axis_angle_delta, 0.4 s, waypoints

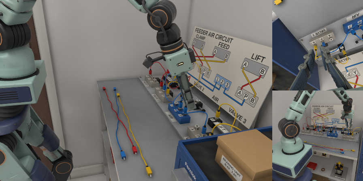R 585 -277 196, 37 -7 -93, 18 98 0, 20. Base. Camera 272 -794 504, 23 87 -43, 97 -25 2

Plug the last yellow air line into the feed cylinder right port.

position: -3.0 -0.2 -0.5; rotation: 0.00 0.60 0.80 27.4; gripper: 2.3
base: 0.0 0.0 0.0
